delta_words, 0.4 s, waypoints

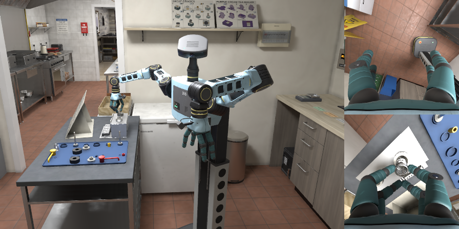R -401 624 2002, 1 100 0, -55 1 -84, 22, tips 19 -19 130, 19 19 131, -19 6 127, -19 -6 127. L 99 452 961, 0 100 0, -50 0 87, 112, tips 19 66 131, 19 -66 131, -19 -66 131, -19 66 131. Base. Camera 820, 0 31 95, 100 -1 0

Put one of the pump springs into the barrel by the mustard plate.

R down 11 near 2 close 14t500509497i500484494m500496498r500504498 L right 0 B500500500
